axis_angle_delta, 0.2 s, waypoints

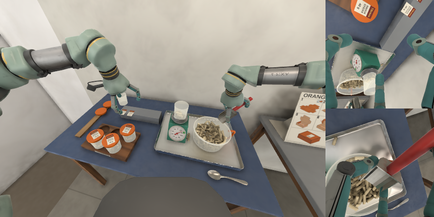R 550 -356 991, 28 -37 -88, -87 -49 -7, 89, tips 0 -11 147, 68 41 144, -54 42 145. L 516 170 1069, 26 -6 -96, 69 71 14, 97, tips 0 56 147, 49 -28 147, -49 -28 147. Base. Head 0 40. Camera 111 -1 1368, 76 0 -65, 0 -100 0

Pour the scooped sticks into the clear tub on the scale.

right position: 0.0 0.2 0.1; gripper: 7.4; thumb: 0.0 2.2 -1.4; index: -0.2 -1.0 0.2; middle: 0.5 -2.1 0.2
left position: 0.0 0.0 0.0; rotation: -0.39 -0.36 -0.85 0.1; gripper: 9.7; thumb: 0.0 0.1 0.0; index: 0.1 0.0 0.0; middle: 0.0 0.0 0.0
base: 0.0 0.0 0.0
head: 0.1 0.0
